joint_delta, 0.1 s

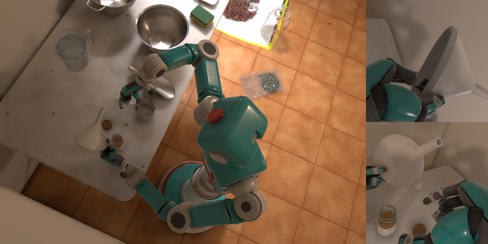R joints 115 116 -88 131 98 -60 44, 273 -277 224, 18 53 -83, 95 -31 1, 26, tips 10 6 82, 10 55 83, 4 28 49, -7 27 44, -14 25 39. L joints 60 -4 -84 61 59 27 124, 377 -202 181, -13 -80 59, -87 37 32, 0, tips 10 -24 82, 16 -33 83, 4 -34 82, -6 -27 38, -14 -28 34. Torso joints 279. Camera 392 133 1235, -25 -28 -93, -92 36 14

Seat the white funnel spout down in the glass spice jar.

R512571434478585468250499t500500500m500500500r500500500l500500501 L524491484477436485388500t502489496i498506498m500502499r500500500l500500500 T501
